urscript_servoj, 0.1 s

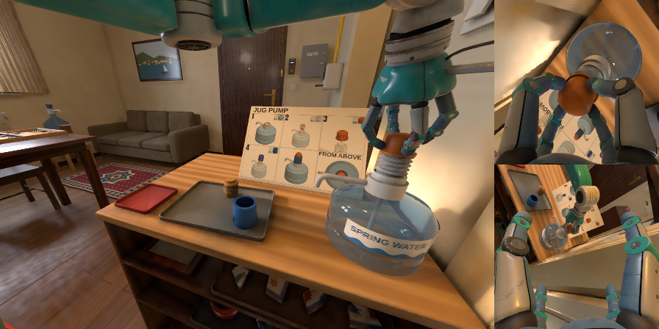R joints 20 107 52 140 -54 60 -60, 252 -195 523, 63 60 -50, 73 -68 10, 126, tips 0 -73 123, 72 0 123, 0 72 123, -72 0 123. L joints 92 30 -72 87 -104 76 -87, 530 -1 229, 34 -18 -92, -92 -29 -28, 39, tips 0 26 123, 27 0 122, 0 -26 123, -26 0 123. Torso joints 405. Head 35 22. Camera 153 54 295, 76 54 -37, 58 -82 0
servoj([0.3476, 1.8655, 0.9096, 2.4369, -0.9410, 1.0481, -1.0548]) # right
rq_move(0) # right
set_thumb([0.000, -0.073, 0.123]) # right
set_index([0.072, 0.000, 0.123]) # right
set_middle([0.000, 0.072, 0.123]) # right
set_ring([-0.072, 0.000, 0.123]) # right
servoj([1.6035, 0.5175, -1.2614, 1.5237, -1.8113, 1.3298, -1.5112]) # left
rq_move(176) # left
set_thumb([0.000, 0.026, 0.123]) # left
set_index([0.027, 0.000, 0.122]) # left
set_middle([0.000, -0.026, 0.123]) # left
set_ring([-0.026, 0.000, 0.123]) # left
set_torso([0.405])
set_head([0.6160, 0.3808])

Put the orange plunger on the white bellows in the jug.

servoj([1.6061, 0.5161, -1.2602, 1.5214, -1.8079, 1.3319, -1.5122]) # left
rq_move(177) # left
set_thumb([0.000, 0.027, 0.123]) # left
set_index([0.028, 0.000, 0.122]) # left
set_middle([0.000, -0.027, 0.123]) # left
set_ring([-0.027, 0.000, 0.123]) # left
